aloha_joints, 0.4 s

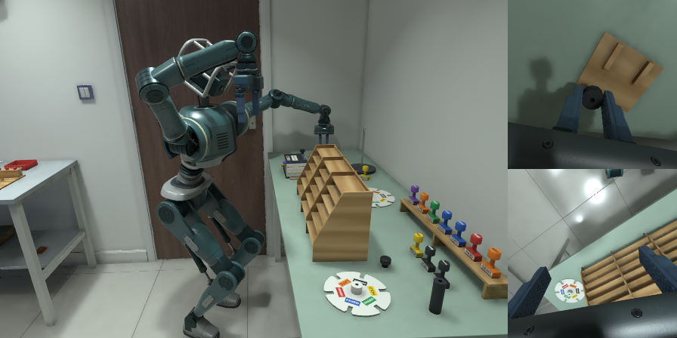R joints -8 136 37 89 -42 108 -154, 357 -323 415, 0 0 -100, 0 100 0, 110. L joints -58 118 23 51 -53 71 -101, 442 640 59, 1 0 -100, -97 -26 0, 24. Torso joints 291. Base. Camera 724 -1258 594, -34 88 -33, 94 35 -4
[-1.015, 2.055, 0.398, 0.891, -0.923, 1.248, -1.763, 0.22, -0.146, 2.378, 0.651, 1.545, -0.730, 1.893, -2.683, 1.00, 0.291, 0.000, 0.000, 0.000]

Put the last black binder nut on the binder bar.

[-0.662, 2.088, 0.258, 1.039, -0.979, 1.396, -1.223, 0.00, -0.146, 2.378, 0.650, 1.545, -0.730, 1.893, -2.683, 1.00, 0.291, 0.000, 0.000, 0.001]
